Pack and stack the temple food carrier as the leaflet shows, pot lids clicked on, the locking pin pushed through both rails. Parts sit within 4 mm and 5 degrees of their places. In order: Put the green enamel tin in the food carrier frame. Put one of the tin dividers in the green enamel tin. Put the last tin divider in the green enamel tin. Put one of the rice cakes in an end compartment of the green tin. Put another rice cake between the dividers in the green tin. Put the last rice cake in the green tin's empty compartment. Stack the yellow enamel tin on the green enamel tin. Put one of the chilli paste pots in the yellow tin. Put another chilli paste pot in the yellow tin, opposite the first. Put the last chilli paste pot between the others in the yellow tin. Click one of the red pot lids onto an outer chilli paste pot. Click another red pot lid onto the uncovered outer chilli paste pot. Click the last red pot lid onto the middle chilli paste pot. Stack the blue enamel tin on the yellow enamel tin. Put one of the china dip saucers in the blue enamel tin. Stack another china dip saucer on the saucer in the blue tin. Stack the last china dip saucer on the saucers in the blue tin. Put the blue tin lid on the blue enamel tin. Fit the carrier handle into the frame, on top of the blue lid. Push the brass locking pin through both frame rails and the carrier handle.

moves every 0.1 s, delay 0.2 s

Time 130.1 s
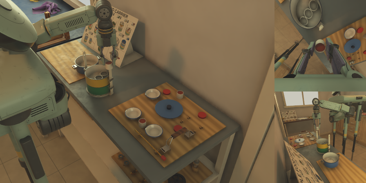C539 R463680535501600500600499502033e379647508

R465497524501523500500e484501489
R475498517500516501500e490498492
R488499509500509501500e496496495
hold
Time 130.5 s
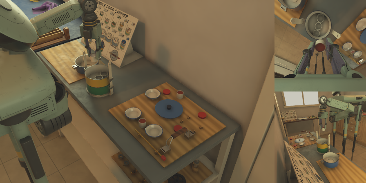C539 R446678546501600500594499466033e371647503

hold
hold
hold
R500511500
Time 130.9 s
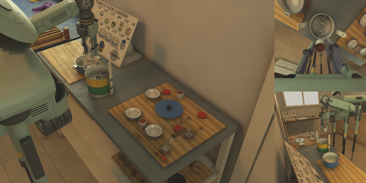C539 R444678547500600500592500461033e371646502

R500523500
R500534500
R501540500
R500545500
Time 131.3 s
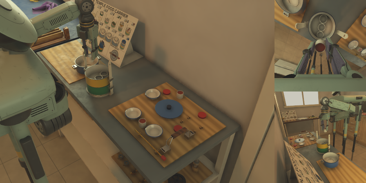C539 R444685547500600500592500461033e369650503

R500544500
R500538499
R500530499501500500500
R500523500
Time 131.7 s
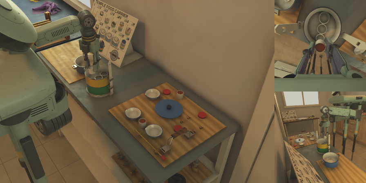C539 R444703547500600500592500461033e366659503

R500518500
R500510500
hold
R500500500
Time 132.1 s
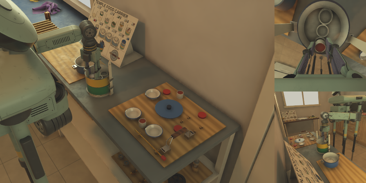C539 R444712547500600500592500461033e366662503

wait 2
R500502500
R500504500499500500500
R500508500
R500509500
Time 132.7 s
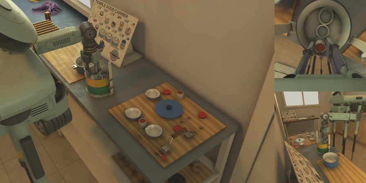C539 R444713547500600500592500461033e366663504

R500506500
hold
hold
R500500500500500500510
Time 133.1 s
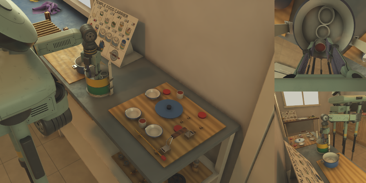C539 R444716547500600500592500461033e365664504

R500500500500500500503
hold
hold
hold
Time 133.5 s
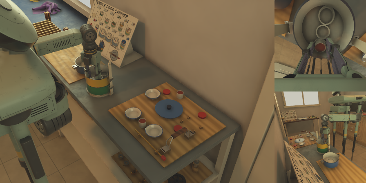C539 R444716547500600500592500461036e365664504

hold
R500490500
R500479500
R500471500
R501469500
R503460500
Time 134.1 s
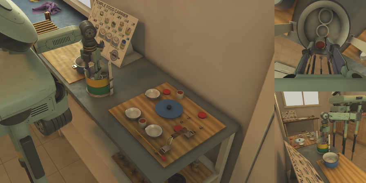C539 R444709547500600500592500461036e366660503

R508453499500501500500
R517450498500502500500
R527455496500503500503
R539467495500504500500
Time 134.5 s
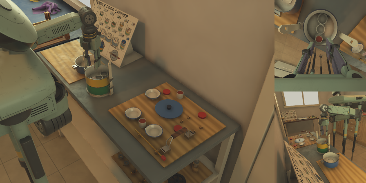C539 R448690547500600500592500460036e371650504

R548481494500504500500
R554495493500505500500
R554507493500505500500
R554516493500506500500
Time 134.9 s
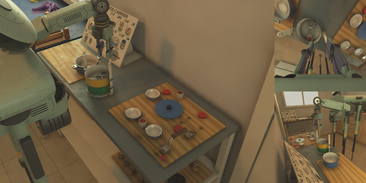C539 R467680544500600500589500455039e386643511

R553521493500505499503e541509518
R552524493500505499500e540512516
R550525494501505499504e540513514
R551527494501505500500e542511511
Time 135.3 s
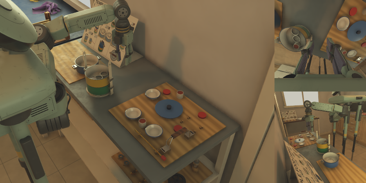C539 R489688541500600499585500448042e404646518

R549526494500505499500
R549526494500505499500
R550527493501505499500
R549527494501505499500
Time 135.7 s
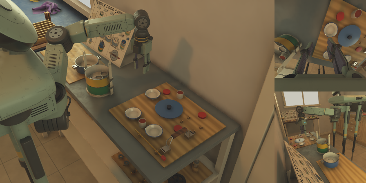C539 R510699539500600499581500442043e423651522

R549526494500505499503
R549526494500505499500
R550527493501505499504
R549526494501505499500
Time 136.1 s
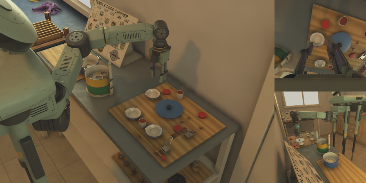C539 R531710536500600499577500436046e443657522

R547525495501505499500
R538521496
R527515497501502499500
R514508499
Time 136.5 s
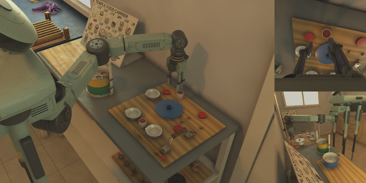C539 R550720534500600499573500431048e462663517

hold
hold
hold
R501510501500501500500
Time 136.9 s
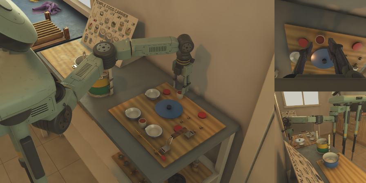C539 R554722534500600500572500430048e465664516

R501519501
R500522501
R500516500
R500509500
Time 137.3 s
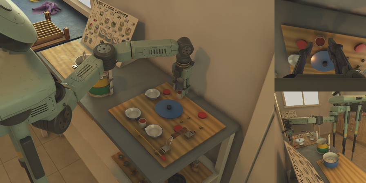C539 R554728534500600500571500430048e465667516

hold
hold
R500500500500500500482
hold
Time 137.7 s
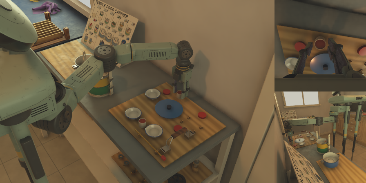C539 R554730534500600500571500430048e465668516

hold
hold
hold
hold
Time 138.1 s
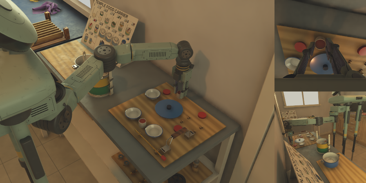C539 R554730534500600500571500430033e465668516

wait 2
R500491500
R499481500
R494472501
R487469504
